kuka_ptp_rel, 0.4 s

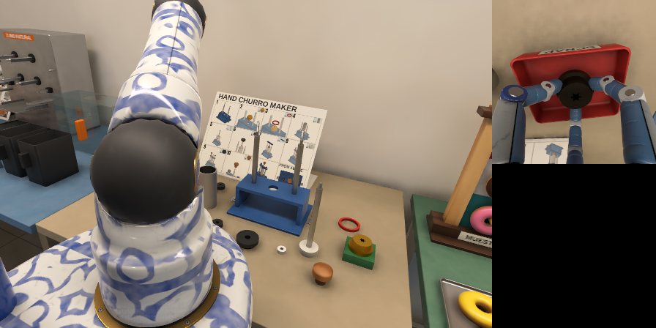R joints -26 58 16 81 -17 41 -12, 507 335 47, 2 5 -100, 51 86 5, 42, tips 0 -26 145, 26 16 147, -24 17 147. Torso joints 579. Base. Camera -162 -204 511, 83 34 -44, 40 -91 5

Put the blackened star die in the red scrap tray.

PTP_REL {A1 0.12, A2 -0.86, A3 0.20, A4 0.18, A5 0.16, A6 0.67, A7 -0.07}
GRIP(53.5)
SET_thumb({thumb_x 0.0, thumb_y -33.6, thumb_z 14.2})
SET_index({index_x 37.7, index_y 21.6, index_z 22.5})
SET_middle({middle_x -38.6, middle_y 20.7, middle_z 22.8})
